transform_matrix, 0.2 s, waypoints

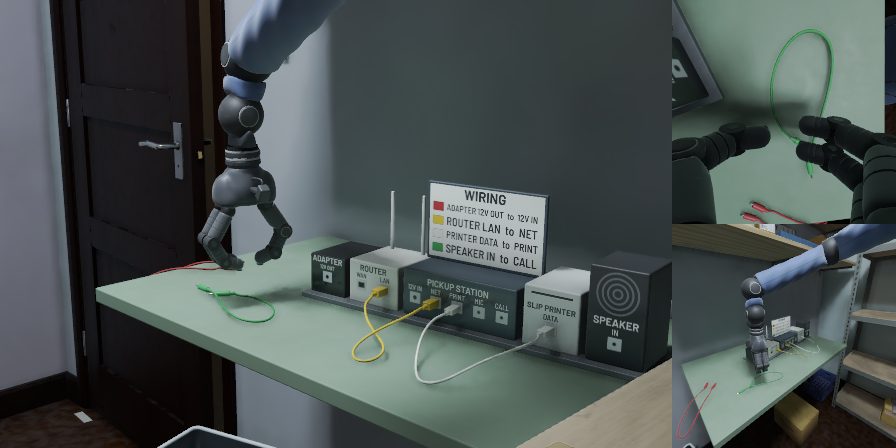R 682 28 68, 3 1 -100, -99 17 -3, 27, tips 0 -26 159, 15 24 160, -15 24 160. Base. Camera -67 -1240 474, 58 78 -22, 80 -60 0
matrix: -0.168 -0.985 0.027 0.682 -0.986 0.169 0.010 0.028 -0.014 -0.025 -1.000 0.068; gripper: 0.027; thumb: 0.000 -0.026 0.159; index: 0.015 0.024 0.160; middle: -0.015 0.024 0.160
base: 0.000 0.000 0.000

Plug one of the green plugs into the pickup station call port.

matrix: 0.005 -1.000 0.007 0.665 -1.000 -0.005 0.005 0.078 -0.005 -0.007 -1.000 0.062; thumb: 0.000 -0.025 0.159
base: 0.000 0.000 0.001
